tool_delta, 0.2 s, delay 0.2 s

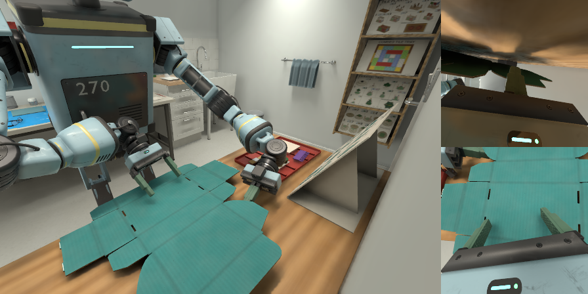R -173 386 514, 63 67 -39, -54 2 -84, 105. L 72 402 429, -54 41 -74, 79 -6 -61, 0. Base. Camera 442, 0 45 89, 100 -1 0

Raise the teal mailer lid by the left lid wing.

R472499536501508498500 L500500500500500500501 B500500500
